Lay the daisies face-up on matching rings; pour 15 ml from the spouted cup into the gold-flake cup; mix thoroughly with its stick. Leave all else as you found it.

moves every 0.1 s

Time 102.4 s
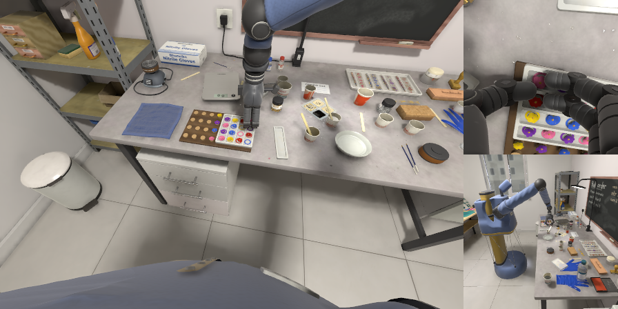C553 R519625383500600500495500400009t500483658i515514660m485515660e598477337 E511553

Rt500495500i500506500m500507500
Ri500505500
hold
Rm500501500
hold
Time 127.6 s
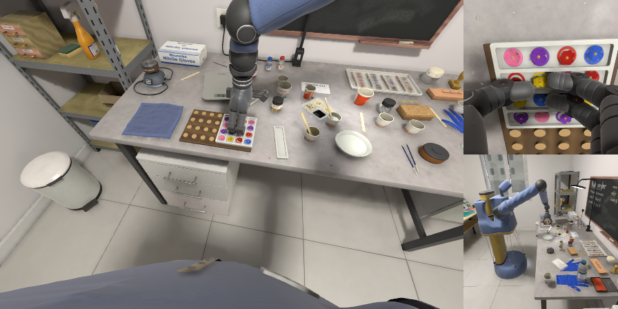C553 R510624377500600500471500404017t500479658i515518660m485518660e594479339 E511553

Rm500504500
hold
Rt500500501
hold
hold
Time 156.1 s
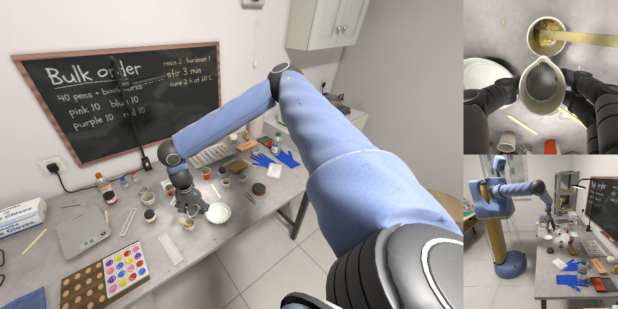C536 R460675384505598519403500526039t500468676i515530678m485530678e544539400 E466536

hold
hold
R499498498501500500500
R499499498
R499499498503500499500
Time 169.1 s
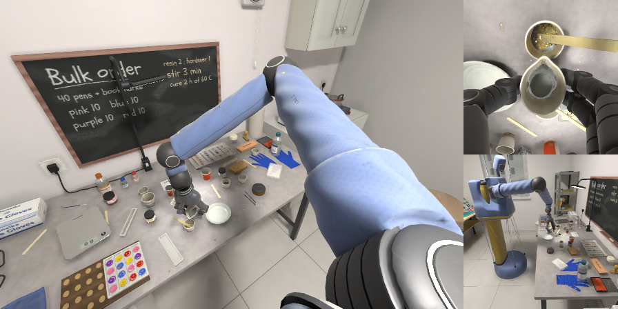C536 R459676383505598518403500526038t500469676i515530678m485529678e540534399 E466536

R500498499498500501500
R501498500495500502500
R501497501492501502500
R501495502489501503500
R501491503487502504500
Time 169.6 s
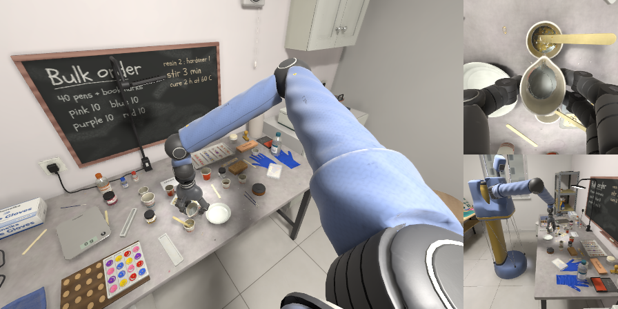C536 R460675384501600504404500527038t500469676i515530678m485529678e548536399 E466536

R501482506486506505500
R503475509486509506500
R505472511487510506500e541500496
R508471512487511506500e538498494
R513473514488512505500
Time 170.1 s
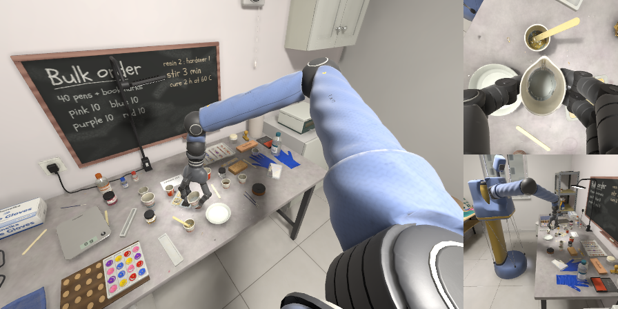C536 R462661389488597480410499545038t500469676i515530678m485529678e569535397 E466536

R522476517489513505500
R533483520492512504500
R542491522496511502500e549507487
R546496522498511500500e547504485
R547498522500510500500e545504483
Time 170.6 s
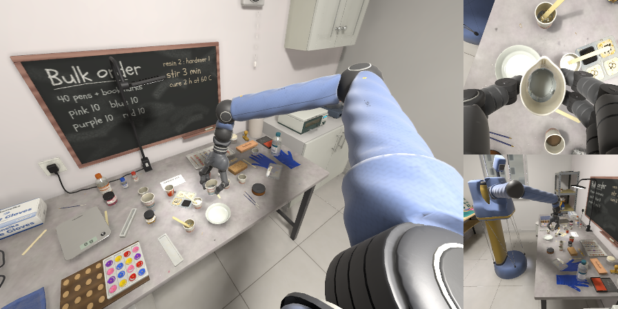C536 R482655401478594474423500564038t500469676i515530678m485529678e596537390 E466536

R548499521500510500500e543508482
R548498522500510499500e542506482
R548499522500510499500e536508482
R547498522500510499500e536508481
R547498522501510500500e533508480
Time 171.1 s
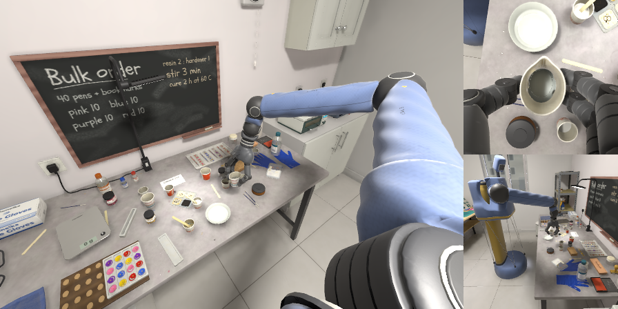C536 R509655414473594478437500577038t500469676i515530678m485529678e619541379 E466536

R547498522501510500500
R547498522500510499500
R547499521500510499500
R547498522500510499500
R548498522500510499500
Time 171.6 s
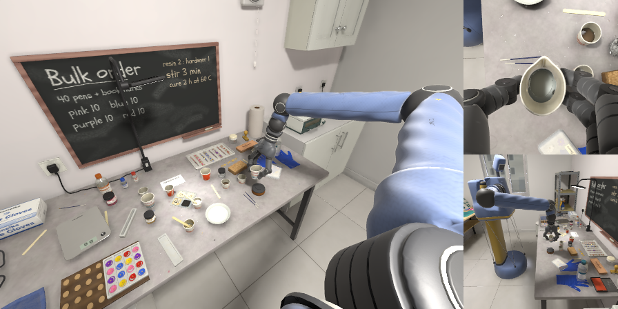C536 R533656426470594483452500587038t500469676i515530678m485529678e635547367 E466536

R547498521501509499500e519505484
R548498522501510499500e516504485
R547498521500510500500e513507487
R547499521500510500500e511507488
R547498522501510499500e510503489
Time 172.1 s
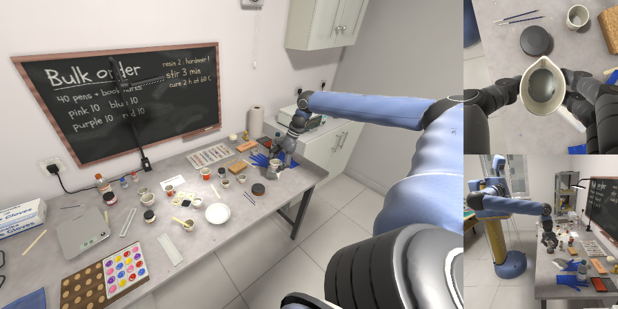C536 R562656440466594489471500596038t500469676i515530678m485529678e645550358 E466536

R547497522501510499500
R547497522501510499500
R547499522500510499500
R546498522500510499500
R546497521501510499500
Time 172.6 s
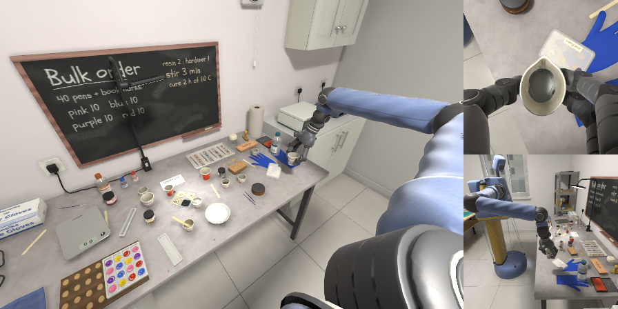C536 R589655453465594496490501599038t500469676i515530678m485529678e649552354 E466536

R547498521501510499500
R547499522501510499500
R544504521501510499500
R541512519501509499500
R530524515501507500500e489498512
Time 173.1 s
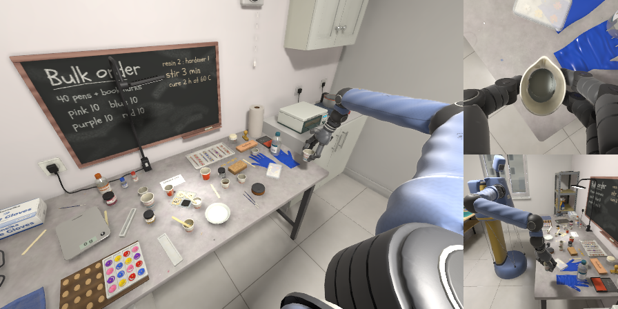C536 R614660465465594502508500600038t500469676i515530678m485529678e648553355 E466536

R519533509501505499500e487500513
R507530504501502499500e488505511
R501527499e491507510
R499518498e493507507
R499509498
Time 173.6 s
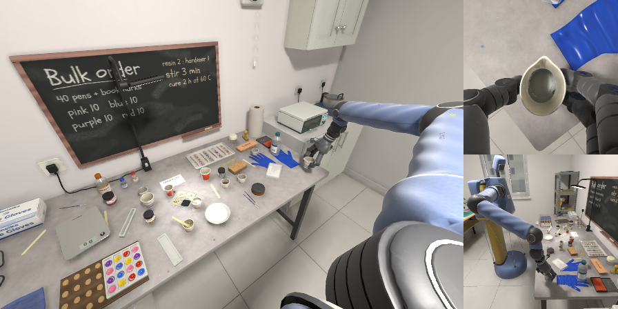C536 R617675467466594503511500599038t500469676i515530678m485529678e645554358 E466536

hold
R499499498
hold
hold
hold
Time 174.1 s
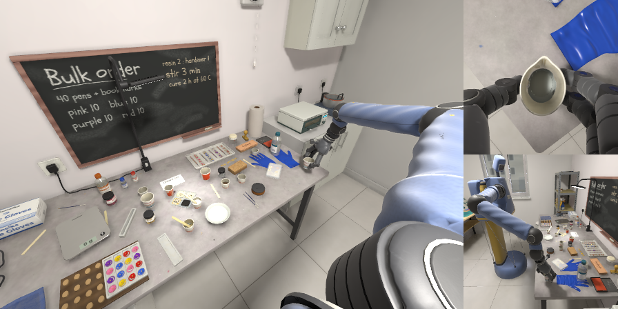C536 R617676467466594504511500599038t500469676i515530678m485529678e645555358 E466536

hold
hold
R499497498
hold
hold
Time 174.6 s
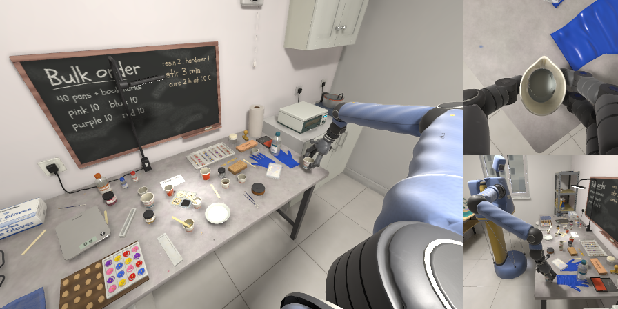C536 R617675467466594504511500599038t500469676i515530678m485529678e645555358 E466536

hold
hold
hold
R499500498
R499502498
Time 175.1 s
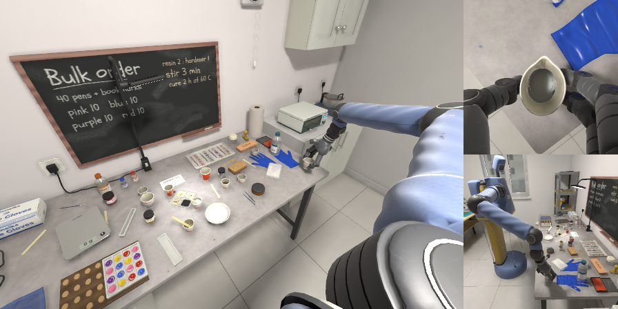C536 R617676467466594504511500599038t500469676i515530678m485529678e645555358 E466536

R500506499
R500509499
R500510498
R500509498
R499505499
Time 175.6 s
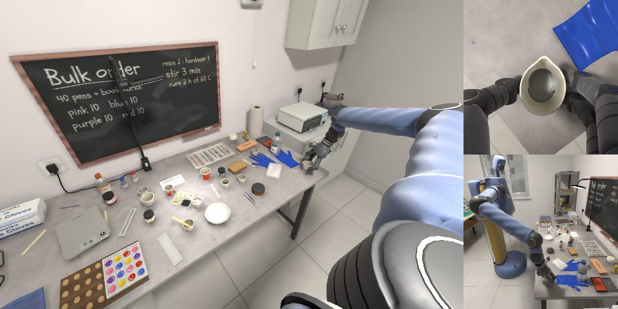C536 R617682467466594504511500599038t500469676i515530678m485529678e644556359 E466536

R499502499
hold
hold
hold
hold
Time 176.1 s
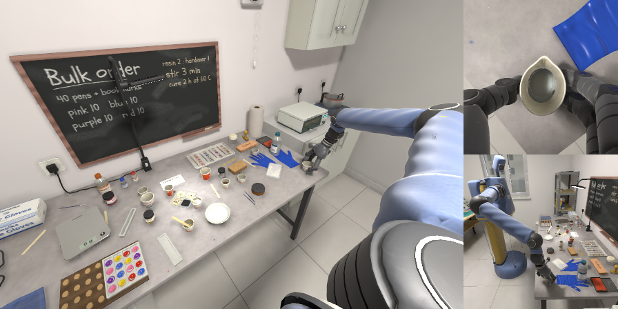C536 R617683467466594504511500599038t500469676i515530678m485529678e644556360 E466536

Rm500499500
Rt500501500i500499500
Rt500499500i500501500m500501500
Rt500497500i500503500m500503500
Rt500496500i500504500m500504500
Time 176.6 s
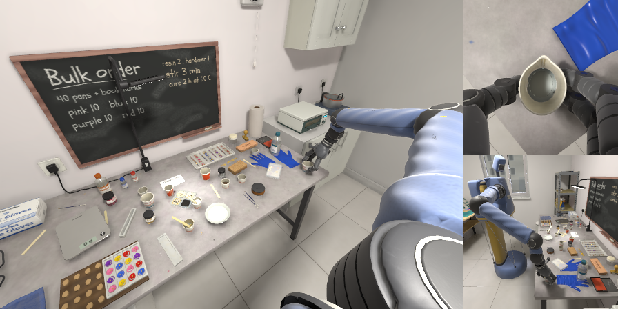C536 R617683467466594504511500599042t500467676i515532678m485531678e644556360 E466536

Rt500495500i500505500m500506500
Rt500488500i500512500m500513500
Rt500488500i500512500m500512500
Rm500509500
Ri500504500
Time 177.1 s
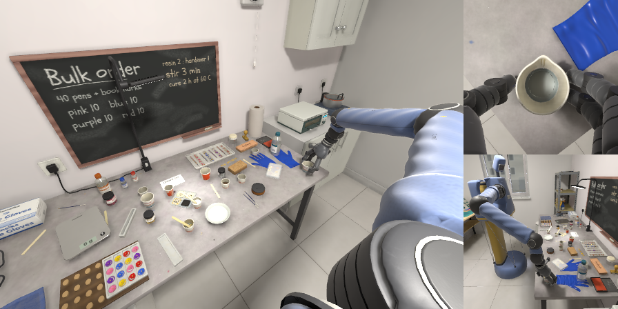C536 R617683467466594504511500599068t500454676i515545678m485544678e644556360 E466536

hold
hold
hold
hold
hold
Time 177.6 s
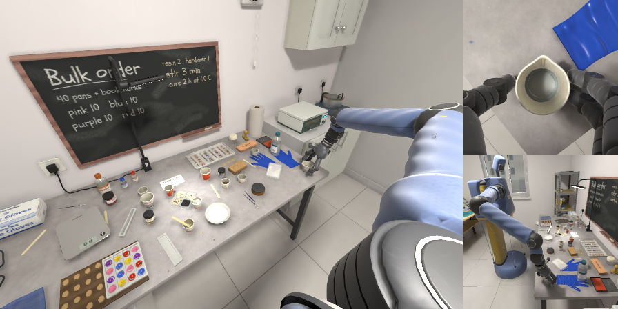C536 R617683467466594504511500599069t500453676i515545678m485545678e644556360 E466536

hold
R500497498
R501493498
R503488498
R506482498
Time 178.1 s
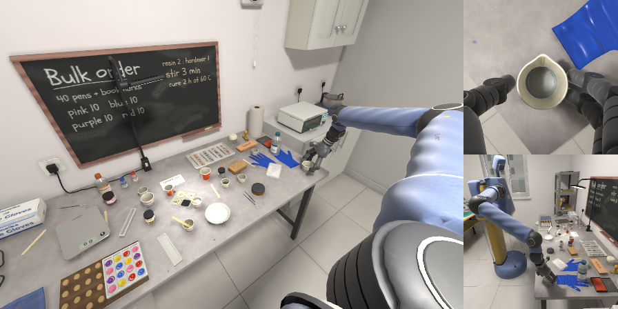C536 R618680467466594504511500599069t500453676i515545678m485545678e644556359 E466536

R508476497
R507471498
R505469498
R502467499
R500469499499499500500
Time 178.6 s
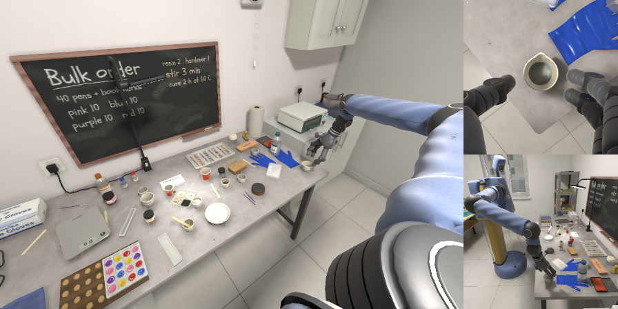C536 R621664467466594504511499599070t500453676i515545678m485545678e648554355 E466536

R499477499
R498485499
hold
R500497498
hold
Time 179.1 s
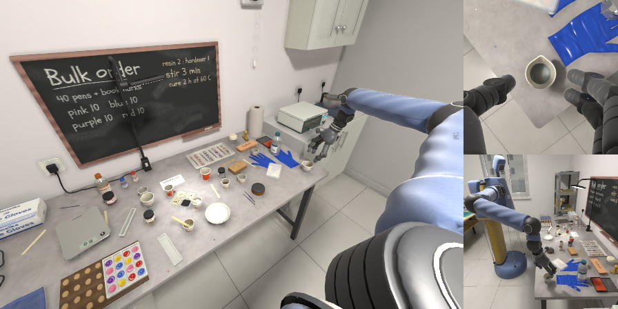C536 R621659467466594503510500599070t500453676i515545678m485545678e648553356 E466536

hold
R495493497500499499500t500505500i500495500m500495500
R490489494500497498500t500512500i500488500m500488500
R478488487500493497500t500512500i500488500m500488500
R466490481500490496500t500512500i500488500m500488500
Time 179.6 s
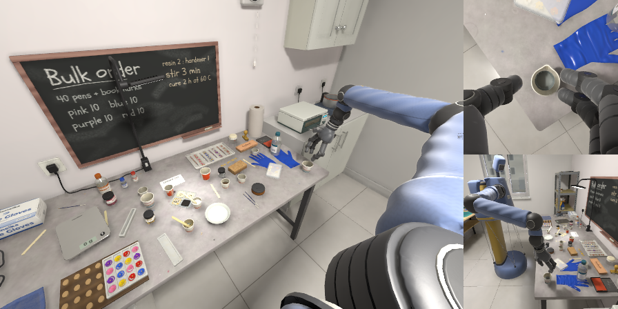C536 R614656463469595501503500600048t500464676i515535678m485535678e648553355 E466536

R458494478499488495500t500511500i500488500m500488500e495495506
R454497476498487495500t500504500i500497500m500497500e491493510
R452498476498486495500t500502499i500498499m500498499
R453499475499486495500t500503500i500496500m500496500
R453498475499486495500
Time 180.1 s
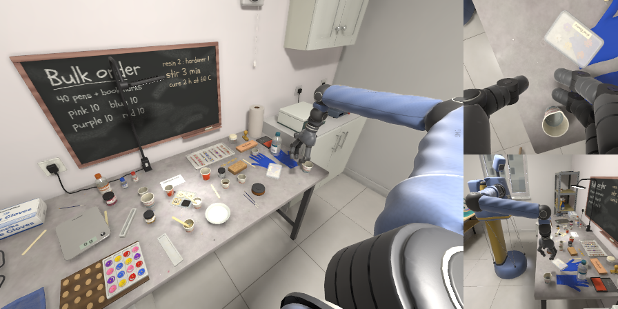C536 R589656451480598493478502597031t500473676i515526678m485526678e647551357 E466536

R452497474498486495500
R452498475498486495500t500501500i500499500m500499500e480491519
R453499475498486494500t500502499i500498499m500498499e479490520
R452498475499487495500t500501500i500499500m500499500e475489521
R453498476499487495500t500502500i500498500m500498500e473490522
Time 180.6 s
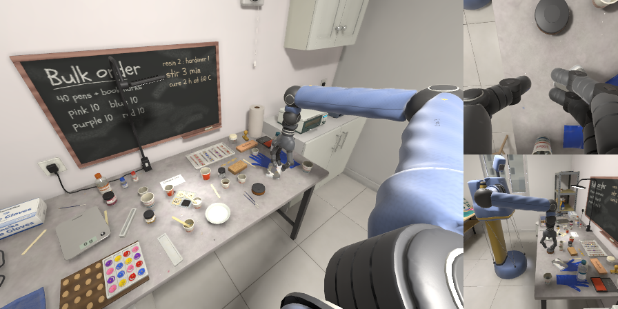C536 R563656437494599488453508588025t500475676i515523678m485523678e637546366 E466536

R453497475498486495500t500501500
R452498474498486495500t500501500
R452499475499486495500e461481525
R452499475499486495500t500501500i500499500m500499500e458478525
R452497475500487495500t500500501e458483523
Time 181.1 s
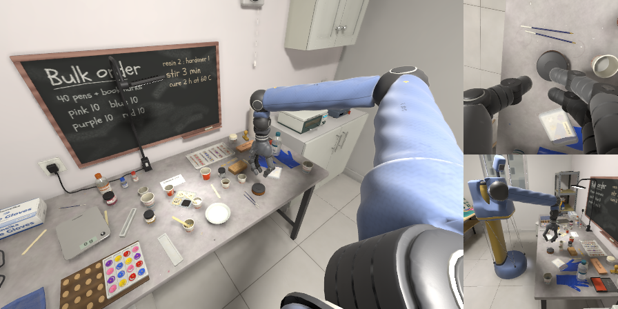C536 R539656425507599486434515574023t500476676i515522678m485522678e618538379 E466536

R453498474501487495500i500501500m500501500e454481522
R453498474502486495500i500501500m500501500e453479520
R453498474503486496500e454484518
R454498474503487497500e455491516
R453498474504487497500e451491515
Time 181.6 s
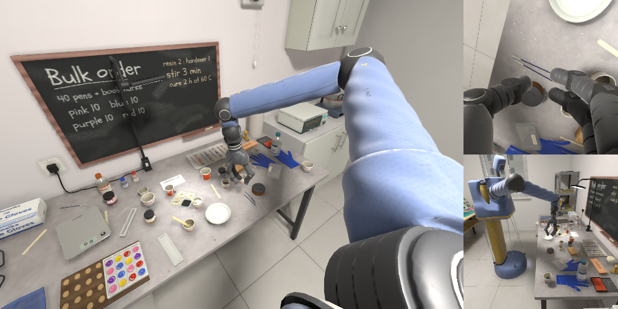C536 R512655411519598495418519553023t500476677i515522678m485522678e592528390 E466536

R453499474504487496500
R453499473503486496500
R452499473503486496500e442495511
R453499474504486496500e440493508
R454498474504487497500e440494504
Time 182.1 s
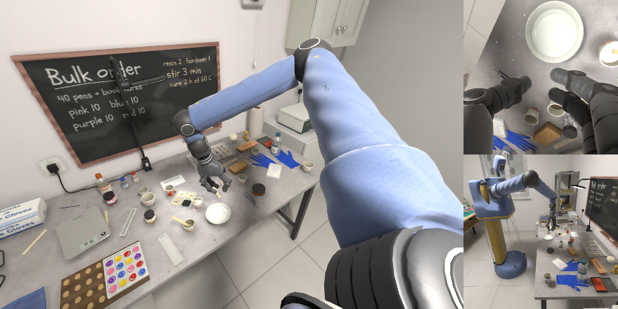C536 R486656397527596508408523531023t500476677i515522678m485522678e560523396 E466536

R454498473503487497500e439496501
R453499473504486496500e436497499
R453499474504486496500e436498496
R454499473504486496500e436499492
R454499473504487496500e437500489
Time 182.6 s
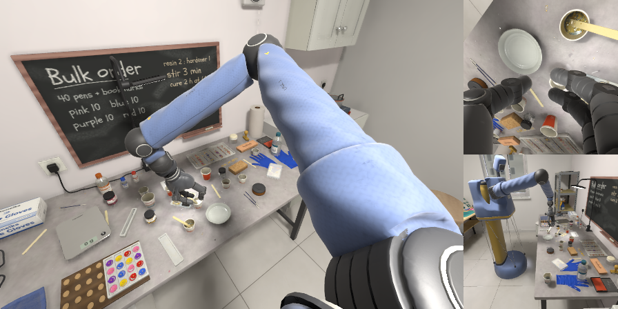C536 R461656384531592523405529508023t500476677i515522678m485522678e523520395 E466536

R454501474503487496500e438502486
R454505474503488497500e439502483
R460512477503492498500e440493477
R468518481e442484471
R478515487500499500500e458482475
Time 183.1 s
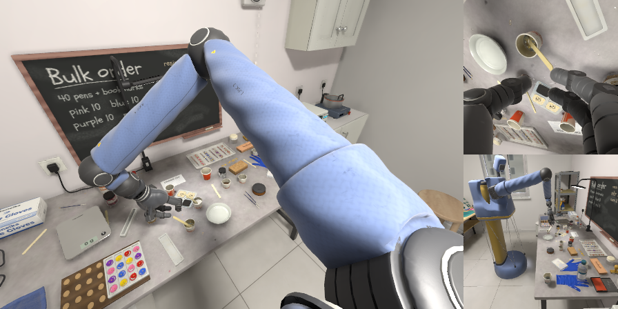C536 R439662373531590532406534495023t500476677i515522678m485522678e488516382 E466536

R487509492e475487483
R495503497e490494492
R499500498500500501500
hold
R500499499
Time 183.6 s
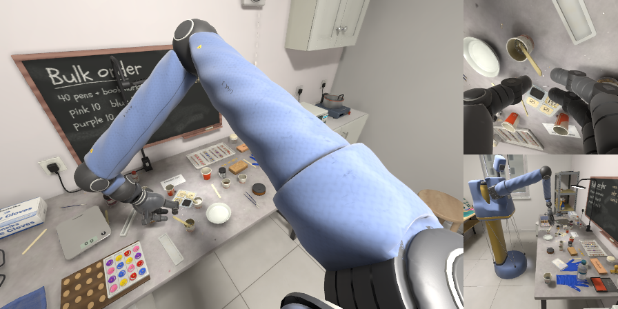C536 R437664372530590531406534495023t500476677i515522678m485522678e481512377 E466536

hold
hold
hold
R500499499
hold
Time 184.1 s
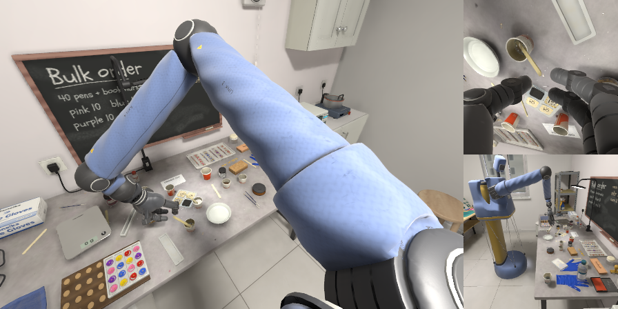C536 R437664372530590531406533495023t500476677i515522678m485522678e481512378 E466536

hold
R504504500
R507508501
R509511502
R509511502
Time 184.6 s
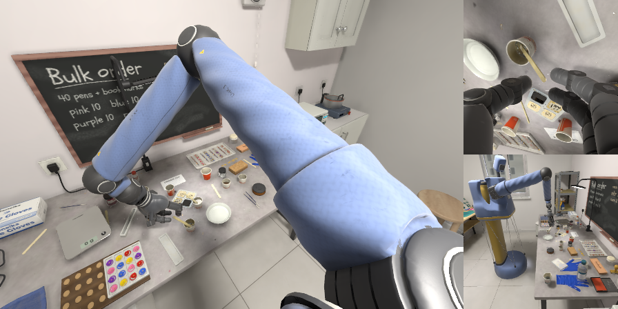C536 R440669373530590531406534495023t500476677i515522678m485522678e482515379 E466536

R508510501
R506507500
R503504499
hold
hold
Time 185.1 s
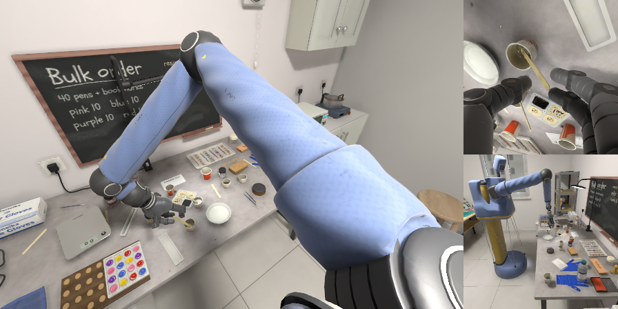C536 R442672373530590531406534495023t500476677i515522678m485522678e484518381 E466536

hold
Rt500506500i500495500m500495500
hold
Rt500506500
Rt500506500i500495500m500495500
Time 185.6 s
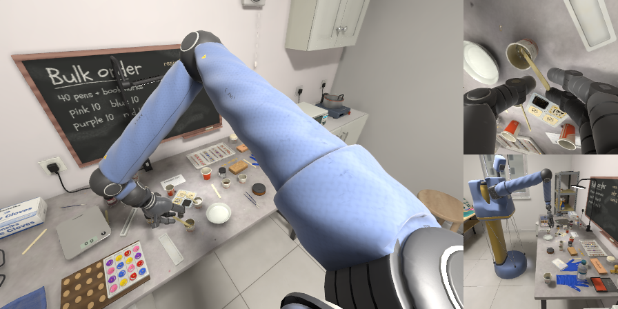C536 R442672373530590531406534495012t500483677i515518678m485518678e484518381 E466536

Rt500506500i500495500m500495500
Rt500506500i500495500m500495500
Rt500506500i500495500m500495500
Ri500495500m500495500
R500498499i500495500m500495500
